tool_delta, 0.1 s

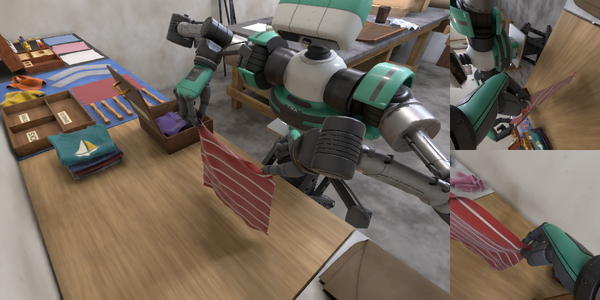R -68 355 555, 4 100 -8, -65 -4 -76, 0, tips 14 46 122, 21 56 125, 2 48 121, -10 43 56, -22 42 51. L 93 365 378, -62 71 34, -64 -21 -74, 0, tips 7 -45 122, 17 -48 124, 6 -45 63, -10 -43 56, -22 -42 51. Base. Camera 641, 0 63 78, 100 0 0

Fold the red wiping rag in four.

R500500500t505525486i499483492m503492495r500500500l500500500 L500500500500500500500t509492498i501507497m500501501r500500500l501501501 B500500500
